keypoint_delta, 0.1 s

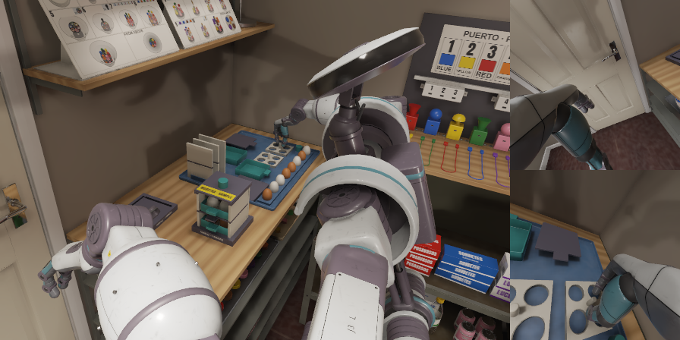R 183 879 1791, 0 100 1, -50 0 87, 14, tips 22 33 153, 23 82 155, 9 54 93. L -304 627 534, -1 100 0, 96 1 -29, 119, tips 22 14 152, 30 -130 154, 6 -130 154. Base. Camera 931, 3 51 86, 100 -5 0

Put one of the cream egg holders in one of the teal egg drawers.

R500503500500500500500500500t500500500i500500500m500499500 L500500500 B500500500
